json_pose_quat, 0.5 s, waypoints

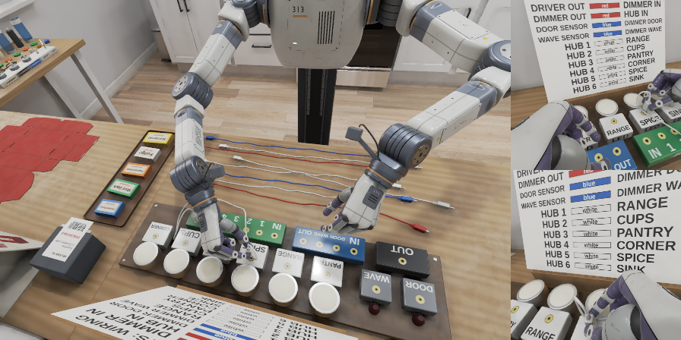R 765 -70 877, 0 71 -70, 100 -1 -1, 2, tips 13 34 124, 16 56 126, 7 45 63, -10 43 56, -22 42 50. L 676 103 924, -1 -57 -82, -100 2 0, 13, tips 15 -27 124, 15 -67 125, 7 -43 74, -10 -40 66, -22 -39 59. Base. Camera 1011 91 1485, -61 -25 -75, -25 96 -12
{"right": {"position": [0.765, -0.070, 0.877], "rotation": [0.277, -0.659, -0.645, -0.271], "gripper": 0.002, "thumb": [0.013, 0.034, 0.124], "index": [0.016, 0.056, 0.126], "middle": [0.007, 0.045, 0.063], "ring": [-0.010, 0.043, 0.056], "little": [-0.022, 0.042, 0.050]}, "left": {"position": [0.676, 0.103, 0.924], "rotation": [0.214, 0.667, -0.682, 0.211], "gripper": 0.013, "thumb": [0.015, -0.027, 0.124], "index": [0.015, -0.067, 0.125], "middle": [0.007, -0.043, 0.074], "ring": [-0.010, -0.040, 0.066], "little": [-0.022, -0.039, 0.059]}, "base": [0.000, 0.000, 0.000]}

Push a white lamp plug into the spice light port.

{"right": {"position": [0.756, -0.047, 0.877], "rotation": [0.294, -0.661, -0.636, -0.268], "gripper": 0.000, "thumb": [0.016, 0.045, 0.122], "index": [0.018, 0.044, 0.122], "ring": [-0.010, 0.043, 0.055]}, "left": {"thumb": [0.016, -0.027, 0.124], "index": [0.015, -0.066, 0.125], "little": [-0.021, -0.039, 0.059]}}
